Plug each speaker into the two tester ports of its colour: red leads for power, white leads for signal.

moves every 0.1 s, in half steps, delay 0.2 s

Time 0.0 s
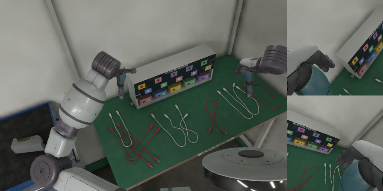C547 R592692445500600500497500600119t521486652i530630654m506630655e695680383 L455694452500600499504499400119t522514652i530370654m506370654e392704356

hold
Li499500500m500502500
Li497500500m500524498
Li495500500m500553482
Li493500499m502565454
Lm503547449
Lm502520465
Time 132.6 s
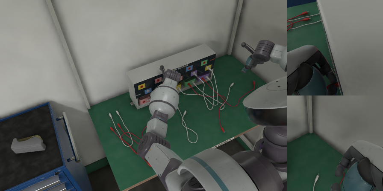C547 R626741520468594508568517571007t524539634i526578635m509554593e713677420 L500783513518586548580459543000t522454633i527429636m509444578e488729388

R477498491500504500500 L499492492t501508500i499493499m500501506
R456498482502506498500 L497482490t501505500m500500507
R435500473502506498500 L500472484i500498500m500500507
R414504462503510496500 L502460474500502500500t501499500m500500507
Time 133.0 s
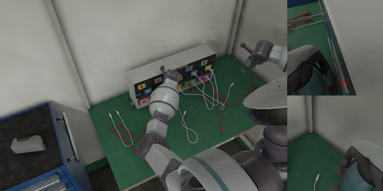C547 R624741519468594508569518570007t524539634i526578635m509554593e712679421 L501783512518586548580459543005t522460633i526424636m509444580e488729388

R399508454503512496500e436566541 L500446468m500501506e468502483
R388512448503514496500e421572545 L491434460498504502500m500501505
R384512447503514496500e408576548 L480426453497508504500
R382516449503516494500e394580548 L466424443495512503500
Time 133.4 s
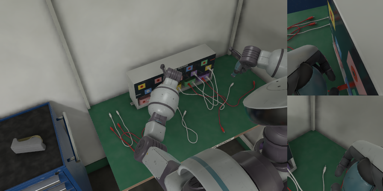C547 R608742511470595513574515565007t524539634i526578635m509554593e702690427 L501775506518586548581459543007t524461633i526422636m509445590e483731384

R381520453503516494500e384580546 L453430435495516503500e416484462
R378518465503514494500e375572543 L439432429495520505500e396470453
R377524471503514494500e371558540 L431444420495522507500e397472441
R386526478503512496500e386512553 L431458418493520507500e412482435
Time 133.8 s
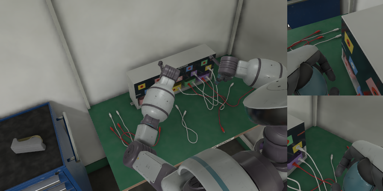C547 R584745501474595518582511557007t524539634i526578635m509554593e682706436 L495760495519587545585463537007t524461633i526422636m509446593e470729378

R397522486503512496500e404462565 L438466425495520505500e424486435
R404524491501512496500e406442568 L438470423495520505500e427484429
R398530490501512496500e393450560 L431472416495522507500e421480418
R399538488501510496500e389470543 L422472408495522509500e418474408
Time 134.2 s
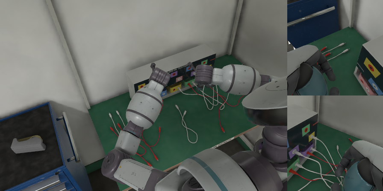C547 R560750497479595523587507549007t524539634i526578635m509554593e658709447 L481750478520590540591468525007t524461633i526422636m509446593e451725365

R409548487500510498500e400500520 L419474404495522509500e419470398
R429560490500508498500e419522501 L421476404497524508500e424466392
R449572493e439534491 L428482409497524508500e431464389
R467580493500502500500e458538486 L437486418497520508500e443462399
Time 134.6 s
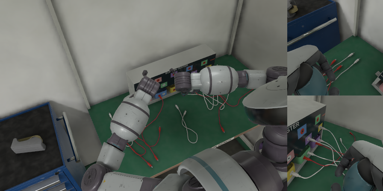C547 R540758495484595525591505542007t524539634i526578635m509554593e636703456 L466745459520592534596475511007t524461633i526422636m509446593e435720346

R478584495e470536482 L447488434497516508500e455464415
R484580496502502500500e476534483 L458492452499512506500
R488568498502502500500e480528485 L474496470500508502500
R490552497e486522488 L486500482498504500500
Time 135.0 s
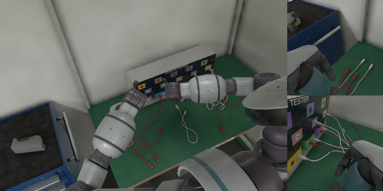C547 R531774493485596525592504539007t524539634i526578635m509554593e625710454 L452741442519594529598481497007t524461633i526422636m509446593e422712325

R494534499e491514491
R496520499 L498500500
R498510498
hold
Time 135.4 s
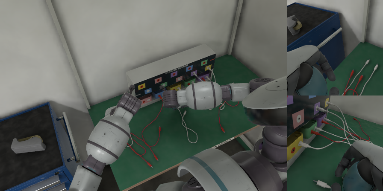C547 R529786493486596526592503539007t524539634i526578635m509554593e621715451 L449741437519594528598482493007t524461633i526422636m509446593e420710318

hold
hold
R497506508500502500500
R494512517
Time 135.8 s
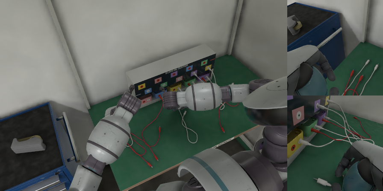C547 R529787492486595526592503539007t524539634i526578635m509554593e621716451 L449741437519594528598482494007t524461633i526422636m509446593e420710318

R488520527498504500500
R488524529
R489526521500502500500
R495524509
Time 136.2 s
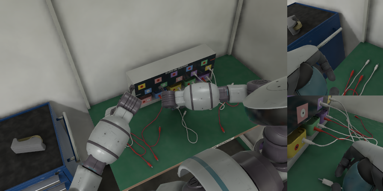C547 R527790497486596525593504537007t524539634i526578635m509554593e618716450 L449741437519594528598482494007t524461633i526422636m509446593e420710318

R499518504
R502510502
R500504500t501500500
hold
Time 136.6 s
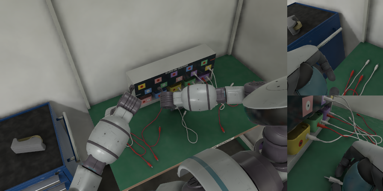C547 R526795499487596526593503536007t524539633i526577635m509554593e615718449 L449741437519594528598482494007t524461633i526422636m509446593e420710318

Ri500501500
Rt500499500
Rt500501500i500499500
Rt500504500i500496500
Ri500496501
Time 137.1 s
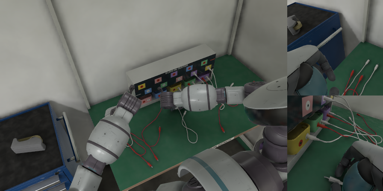C547 R527795499487596526593503536006t524539633i526577635m509554593e615718449 L449741437519594528598482494007t524461633i526422636m509446593e420710318

Rt500504501i501496501
R498500500i501496501
R498502500t500497500i501495500e499494504
Ri500495500
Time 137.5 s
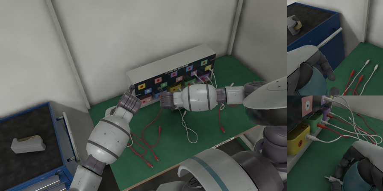C547 R527795499487596526593503536000t525543633i527573635m509554593e615718449 L449741437519594528598482494007t524461633i526422636m509446593e420710318

Rt500502499i500498499m500500499
Rt501511496i501494496m500500497
Rt502518492i502489492m500499496
Rt502516492i503487492m500500496
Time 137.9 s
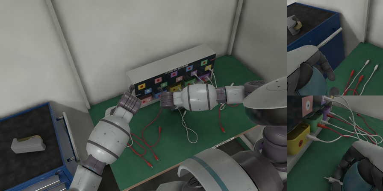C547 R526795499486596526593503536000t524542633i527569635m509554592e615717450 L449741437519594528598482494007t524461633i526422636m509446593e420710318

R500500500t502514493i503487493m500500496
Rt501510496i501491496m500500496
Rm500500496 L500500500
Rt501507497i497495498m500500496
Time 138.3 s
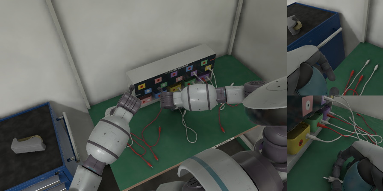C547 R526795499486596526593503536000t524545633i532568634m509554587e615717450 L449741437519594528598482494007t524461633i526422636m509446593e420710318

Rt502508496i499493496m500500496
Rt502510495i500491495m500500496
Rt502512494i501489494m500501497
Rt502513493i502488493m500501498
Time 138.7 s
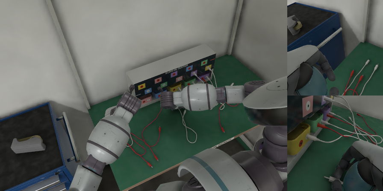C547 R526795499486596526593503536000t524545633i528569635m509554582e615717450 L449741437519594528598482494007t524461633i526422636m509446593e420710318

Rt503516492i503486492m500502498
R500498498
R500494500
R498488502t503514493i503487492
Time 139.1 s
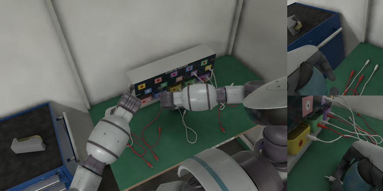C547 R526795499486596526593503536000t524546632i527569635m509556579e615717450 L449741437519594528598482494007t524461633i526422636m509446593e420710318

R495478503500500502500t502509495i502491495m500500499
R492464503499500504500t501506497i500494497
R489448507497500506500
R485430508494498511500m500500501e514472516
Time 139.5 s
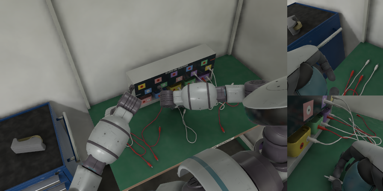C547 R526791499485596526593504536000t525546633i529569635m509556578e616716450 L449741437519594528598482494007t524461633i526422636m509446593e420710318

R482418510494498517500e522466519
R480410511491496523500t501507497i501493496e530468518
R482416510488496527500t501506497i501494496e535476513
R482436512488496527500t501508497i501492496e533484509
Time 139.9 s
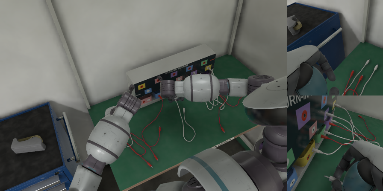C547 R522776500476594522592515537000t525546632i527569635m509556578e619711453 L449741437519594528598482494007t524461633i526422636m509446593e420709318

R482464512488496525500t501506497i501494496
R485506508489496521500t502508497i502492496
R485534508494496515500t501507497i501493496
R487556506497498510500
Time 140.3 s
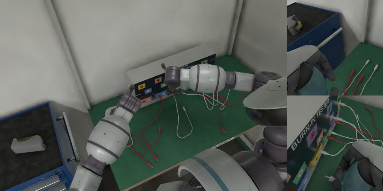C547 R518765502460591514587532538000t524546632i527569635m509556578e625708455 L449741437519594528598482494007t524461633i526422636m509446593e420710318

R489568505t502508496i502491495e494524487
R492566503500500502500t502510495i502490494e491520489
R492552503500500502500t502512494i502488493
R496536501t502513493i502487492
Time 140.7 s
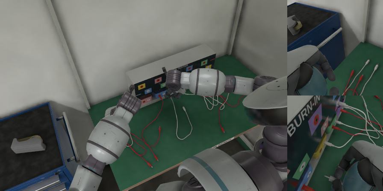C547 R515777503453588510584540538000t525546632i528569635m509556578e625713453 L449741437519594528598482494007t524461633i526422636m509446593e420710318

R498524502t502512494i503487493
R500512500t502508496i502491495m500500499
R500504500t501506498i501494497
hold
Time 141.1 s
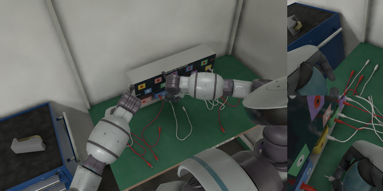C547 R513784504453588510583541538000t525546632i529569635m509556578e623716451 L449741437519594528598482494007t524461633i526422636m509446593e420710318

hold
Rt501506497m500500501
R497500506
R490500515
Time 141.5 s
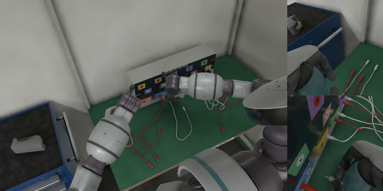C547 R513784504453588510583541538000t525546633i527569635m509556578e623716451 L449741437519594528598482494007t524461633i526422636m509446593e420710318

R484500526500502502500
R479500533
R481500532502502500500
R486500524t501507497i501493496e479490505
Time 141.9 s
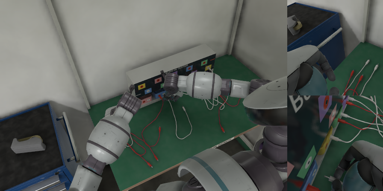C547 R511784507452587510583541537000t525546633i527569635m509556578e621716451 L449741437519594528598482494007t524461633i526422636m509446593e420710318

R492502515t501506497
R496500512
R497500508
R497498510t502508496i502492495
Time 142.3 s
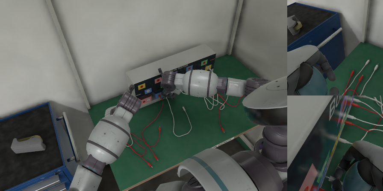C547 R509784512452587511583541537000t525546633i527569635m509556578e616714452 L449741437519594528598482494007t524461633i526422636m509446593e420710318

Rt503509496i502490494
Rt503511495i502489493
Rt504512494i503487492
Rt504514493i503486491
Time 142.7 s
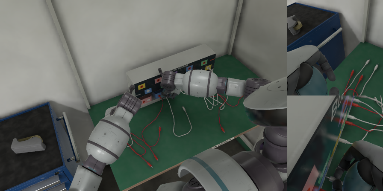C547 R509784513452587511584541537000t523546632i527569635m509556578e615714452 L449741437519594528598482494007t524461633i526422636m509446593e420710318

Rt504515493i503485491
Rt504516492i500484491
hold
hold
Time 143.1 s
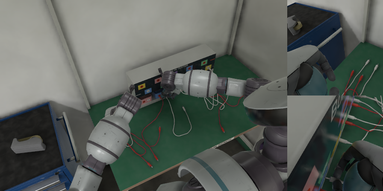C547 R508784513452587511583541537000t523546632i527569635m509556578e615714452 L449741437519594528598482494007t524461633i526422636m509446593e420710318

R505500497
R508500487
R508502487
Rt503512494i502488493
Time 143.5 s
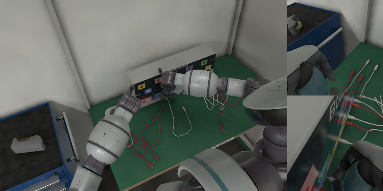C547 R509784512452587512583541537000t524546633i527569635m509556578e616714452 L449741437519594528598482494007t524461633i526422636m509446593e420710318

Rt503508496i502492495m500500499
Rt502507497i501493496
Rt502507497
hold
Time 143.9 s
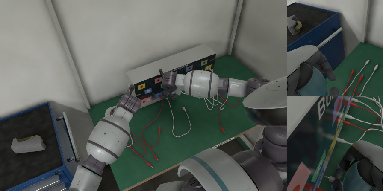C547 R510784511452587511583541537000t525546633i527569635m509556578e617715451 L449741437519594528598482494007t524461633i526422636m509446593e420710318

hold
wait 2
R498498502
R497498506500498500500
R497496508500496500500
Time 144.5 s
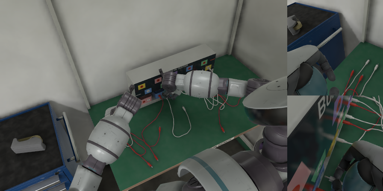C547 R510784511452587511583541537000t525546633i527569635m509556578e617715451 L449741437519594528598482494007t524461633i526422636m509446593e420710318

R497496510500496500500
R497498510
R497500508
R497498508m500500501
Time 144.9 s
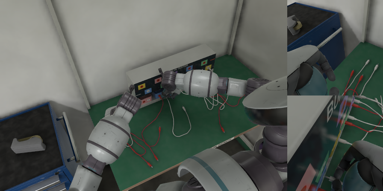C547 R509784512452587510583541538000t525546633i527569635m509556578e617714452 L449741437519594528598482494007t524461633i526422636m509446593e420710318

R497498510t503509496i502490494
Rt503511495i502489493
Rt504512494i503487492
Rt504514493i503486491
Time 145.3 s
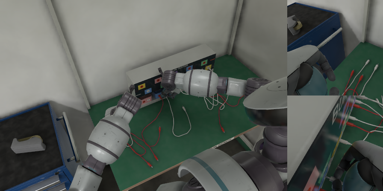C547 R509783513452587510583541539000t524546633i527569635m509556578e616714452 L449741437519594528598482494007t524461633i526422636m509446593e420710318

Rt504516492i503484490
hold
hold
hold
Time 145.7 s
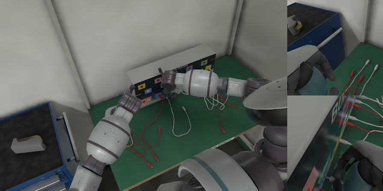C547 R509784513452587510583541539000t524546633i529569635m509556578e616714452 L449741437519594528598482494007t524461633i526422636m509446593e420710318

hold
R501498496
R506498489
R506502489
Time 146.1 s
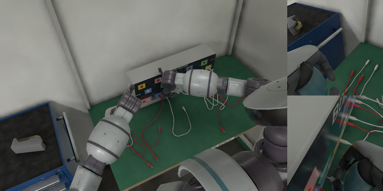C547 R509783513452587510583541539000t523546633i528569635m509556578e616714452 L449741437519594528598482494007t524461633i526422636m509446593e420710318

Rt504512495i502487493
Rt503508497i501491495m500500499
R500498500t503506498i500492496
hold
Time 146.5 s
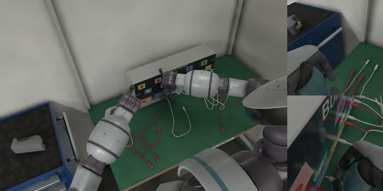C547 R509783511452587510583541539000t525546633i529569635m509556579e617715451 L449741437519594528598482494007t524461633i526422636m509446593e420710318

Rt502507497
hold
hold
R500502502496500499500e497492506
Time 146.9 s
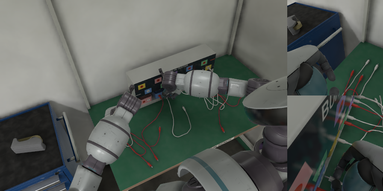C547 R509783511452587510583541539000t525546633i528569636m509556578e617715451 L449741437519594528598482494007t524461633i526422636m509446593e420710318

R499504504494498497500
R497504506494498497500
R497502508494498497500
R497502510
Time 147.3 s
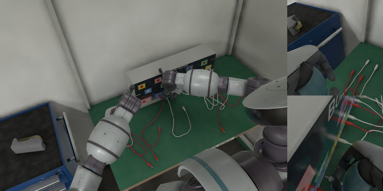C547 R509784511453588507583541538000t525546633i528569636m509556578e617714452 L449741437519594528598482494007t524461633i526422636m509446593e420710318

R497500510
R497500508
hold
R497500504m500500501
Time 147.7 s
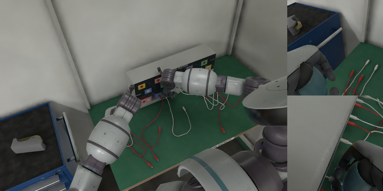C547 R509784513454589505583541538000t525546633i528569636m509556578e614713452 L449741437519594528598482494007t524461633i526422636m509446593e420710318

Rt503509495i501490494
Rt503511495i501489493
Rt504513494i502487492
Rt504515492i503486491
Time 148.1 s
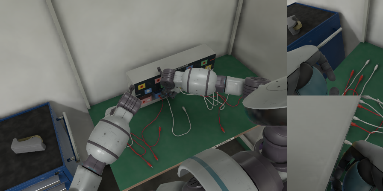C547 R509784513454589505583541538000t525546633i528569635m509556578e614713452 L449741437519594528598482494007t524461633i526422636m509446593e420710318

Rt504516492i503485490
hold
R498500502
R497500504
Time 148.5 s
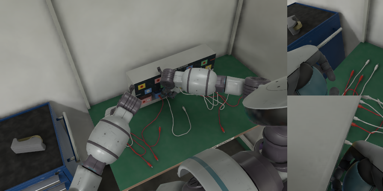C547 R508784513454588506583541538000t525546633i527569635m509556578e614713453 L449741437519594528598482494007t524461633i526422636m509446593e420710318

hold
R497500508
R497500510
R494500511
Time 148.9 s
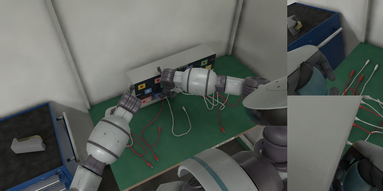C547 R508784514454589506583541538000t525546633i528569635m509556578e614713453 L449741437519594528598482494007t524461633i526422636m509446593e420710318

R494500513
R494498515
R492498515
R492500517
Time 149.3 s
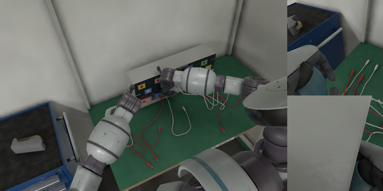C547 R508784515454589505583541538000t524546633i527569635m509556579e612713453 L449741437519594528598482494007t524461633i526422636m509446593e420710318

R492500515
R494500513t503515492
hold
hold
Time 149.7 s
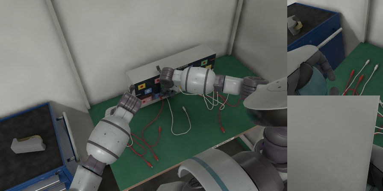C547 R507784516454589505583541538000t524547633i527569635m509556578e611712453 L449741437519594528598482494007t524461633i526422636m509446593e420710318

hold
Rt502508496i502492495 L493506509500496502500
Rt501500500i500499500 L484508516500492502500
R497502510t500499500i500501500 L478512525500482502500
R497502506t501499500 L473518531500472502500
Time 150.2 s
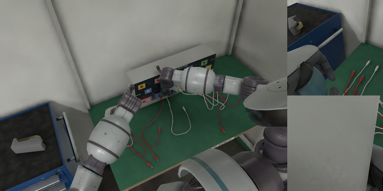C547 R507784516454588506583541538000t523547632i527570635m509556579e611712453 L448741438518594528598483495007t524461633i526422636m509446593e420710319

R500504498t501499500 L469528536499458504500
R503502496t501498500i500501500 L464532539499450506500
R505498497t500494501i499505500m500500501 L468540540499446506500e540528572
R505492497t501491501i499509500m500499506 L471550536499446506500e539522570
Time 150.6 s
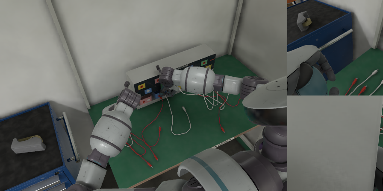C547 R507784516454588506583541538000t523545632i527571635m509556578e611712453 L441745444509595531597484519007t524461633i526422636m509446593e424714326

R507484493t501493501i499507500m500500507 L475560531499454506500e536520558
R512480488t501498500i500502500m500500507 L478574525497464506500e534524545
R516464484500498498500t500501500m500500507 L481580520497476504500e532526529
R523450483t500502500m500499506 L486586516500486502500e528528516
